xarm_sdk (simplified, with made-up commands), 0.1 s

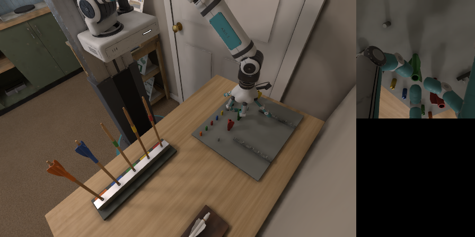R 659 200 78, 0 0 -100, -2 -100 0, 24, tips 0 -20 132, 112 -37 129, 12 16 132, -12 16 133, -108 -35 134. Base. Camera 889 -357 718, -50 41 -76, 72 68 -11
arm.set_servo_cartesian([659.3, 199.8, 78.0, 179.8, 0.2, -1.1])
arm.set_gripper_position(126)
arm.move_thumb(0.0, -19.7, 132.4)
arm.move_index(112.4, -36.7, 129.3)
arm.move_middle(11.5, 16.2, 132.4)
arm.move_ring(-11.8, 15.8, 132.6)
arm.move_little(-107.8, -35.2, 133.7)
base.move(0.0, 0.0, 0.0)

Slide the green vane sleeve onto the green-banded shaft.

arm.set_servo_cartesian([659.1, 199.8, 69.4, 179.9, 0.1, -1.1])
arm.set_gripper_position(127)
arm.move_thumb(0.0, -19.7, 132.3)
arm.move_index(112.7, -36.7, 129.1)
arm.move_middle(11.7, 16.3, 132.2)
arm.move_ring(-11.5, 15.9, 132.4)
arm.move_little(-112.2, -36.4, 129.3)
base.move(0.0, 0.1, 0.0)
